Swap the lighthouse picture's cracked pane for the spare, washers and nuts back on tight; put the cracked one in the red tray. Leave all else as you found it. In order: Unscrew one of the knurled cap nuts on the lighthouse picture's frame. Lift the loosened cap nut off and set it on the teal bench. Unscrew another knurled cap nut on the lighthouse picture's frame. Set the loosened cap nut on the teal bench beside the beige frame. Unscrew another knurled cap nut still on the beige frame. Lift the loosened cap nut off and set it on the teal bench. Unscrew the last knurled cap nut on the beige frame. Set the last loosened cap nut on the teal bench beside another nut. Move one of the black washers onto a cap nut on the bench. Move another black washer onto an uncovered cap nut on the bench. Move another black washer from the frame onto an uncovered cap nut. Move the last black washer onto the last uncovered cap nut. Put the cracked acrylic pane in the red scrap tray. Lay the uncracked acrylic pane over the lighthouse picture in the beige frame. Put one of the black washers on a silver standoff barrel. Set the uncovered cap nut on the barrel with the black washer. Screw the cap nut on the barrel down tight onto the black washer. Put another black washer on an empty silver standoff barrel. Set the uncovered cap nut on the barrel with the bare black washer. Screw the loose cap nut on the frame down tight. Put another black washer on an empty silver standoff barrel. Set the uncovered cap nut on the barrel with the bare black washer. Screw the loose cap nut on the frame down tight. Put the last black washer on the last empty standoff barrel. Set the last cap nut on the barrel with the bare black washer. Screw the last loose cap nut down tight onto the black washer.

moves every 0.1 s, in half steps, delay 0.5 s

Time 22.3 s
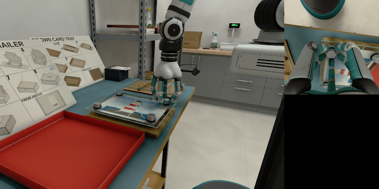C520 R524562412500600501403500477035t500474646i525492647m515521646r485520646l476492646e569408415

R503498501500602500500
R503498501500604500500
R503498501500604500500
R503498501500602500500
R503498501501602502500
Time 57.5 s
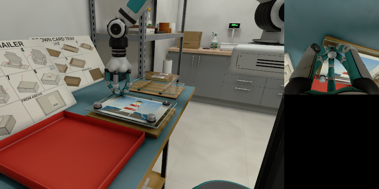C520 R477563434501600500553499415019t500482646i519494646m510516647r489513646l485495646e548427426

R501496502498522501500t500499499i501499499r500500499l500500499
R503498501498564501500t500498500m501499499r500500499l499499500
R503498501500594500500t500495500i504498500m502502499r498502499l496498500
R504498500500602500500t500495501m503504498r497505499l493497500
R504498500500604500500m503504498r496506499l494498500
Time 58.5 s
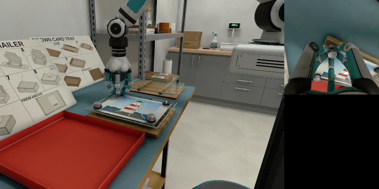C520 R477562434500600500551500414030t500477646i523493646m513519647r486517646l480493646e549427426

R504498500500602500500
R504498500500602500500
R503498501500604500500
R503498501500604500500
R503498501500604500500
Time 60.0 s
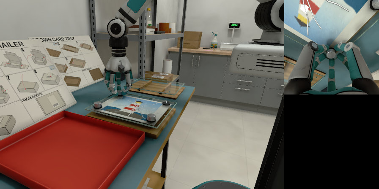C520 R477562434500600500433500575035t500475646i524492647m515521647r485521647l476492646e549427426

R503498501500604500500
R503496501500604500500
R503496501500602500500
R503498501500600500500i499500500m499499500r501499500l501501500
R503498501500568500500t500504500i496501500m497496500r503496500l504502500
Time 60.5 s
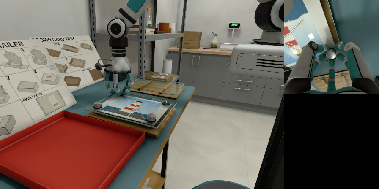C520 R477562434500600500524500597035t500475646i524492647m515521647r485521647l476492646e549427426

Ri495501500m497495500r503495500
Rt500504501i495502500m497495500r503495500l505501500
Rt500504501i495502500l505501500
Rt500502499i496501498m497496497r503496497l503501498
R502498499t500504496i492502495m494492494r506492494l507503495
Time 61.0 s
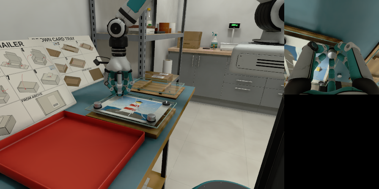C520 R477562434500600499594500534035t500475646i524492647m515521647r485521647l476492646e549427426

R502498499501498502500t500501500i498501500m498498499r501498499l502501500
R502496499501464502500t500501500i497501499m498497499r502497499l502501500
R502496499500422500500t500505498i491503496m494493496r506493496l507503497
R502498499500402500500t500509495i485504491m491487491r510488491l513505492
R500496500500398500500t500509495i485504491m491486491r511488491l513505492
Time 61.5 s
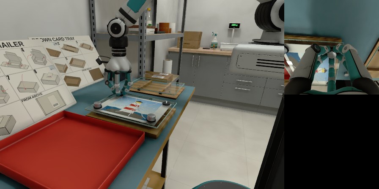C520 R477562434500600500597500524024t500481647i519494647m512516647r488516647l481494647e549427426

R503496501500396500500
R503494501500396500500t500508496r511489492
R503494501500396500500
R503494501498396501500
R503494501498396501500
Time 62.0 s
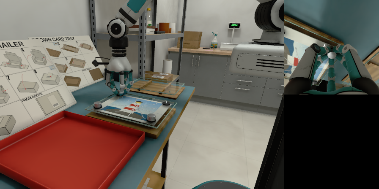C520 R477563434500600500575500566021t500483645i517495646m511515646r488514646l483494646e549427426

R503494501500398500500
R503494501500396500500
R503494501500396500500
R503494501500396500500
R503494501500396500500i487506492r512490492
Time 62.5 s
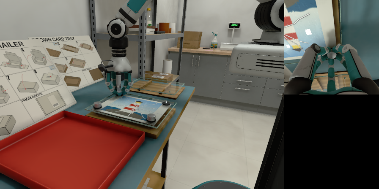C520 R477563434500600500486500599020t500483645i517494646m511515646r488514646l483494645e549427426

R501494502500396500500
R501494502500398500500
R502494499500398500500
R503494501500396500500
R503494501498396501500
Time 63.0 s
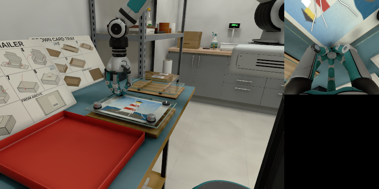C520 R477563434500600500410500544020t500483645i517494646m511515646r488514646l483494645e549427426

R503494501498396501500
R503494501500396500500
R503494501500396500500
R503494501500396500500
R503494501501396502500
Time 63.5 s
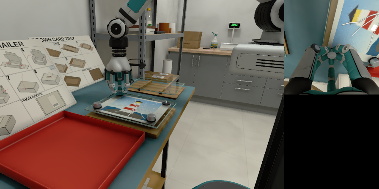C520 R477563434500600500414500450020t500483645i517494646m511515646r489514646l483494645e549427426

R503494501501396502500
R503494501500396500500
R502494499500396500500
R503494501500398500500r512491492l512504493
R503494501500410500500t500505498i491504496m495491495r508494496l508503496
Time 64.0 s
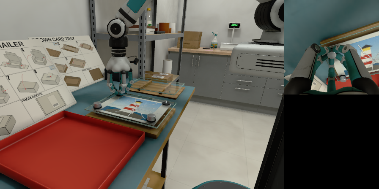C520 R477563434500600500494500400020t500483645i517494646m511515646r489514646l483495645e549427426

R503494501500450500500t500501499i498501499m499498499r502498499l502501499
Rt500499500i501500500m500501500r499500500l499500500
hold
R503496501500514500500t500499499i500500499m500500499r500501499l500500499
R503498501500554500500i501500499m501500499l499500499
